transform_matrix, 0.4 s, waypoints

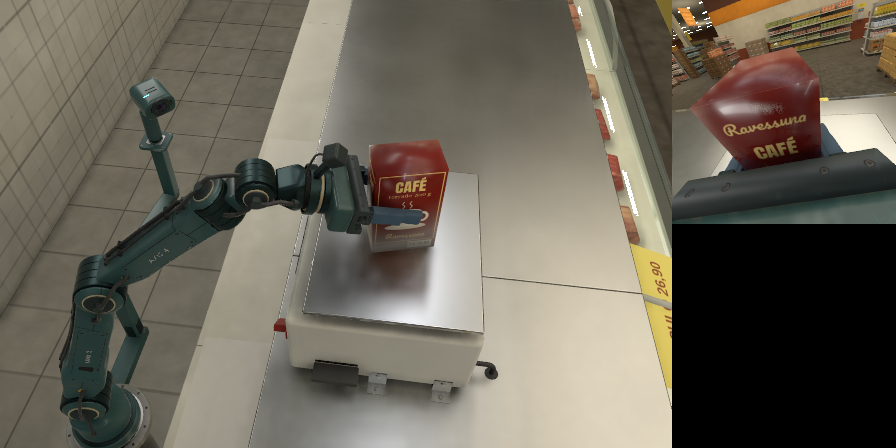R 575 153 254, 93 25 -26, 26 -97 0, 60. Camera 548 -428 857, -9 65 -75, 99 13 0
matrix: 0.247 0.257 0.934 0.575 0.068 -0.966 0.248 0.153 0.967 0.002 -0.256 0.254; gripper: 0.060

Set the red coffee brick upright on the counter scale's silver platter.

gripper: 0.084
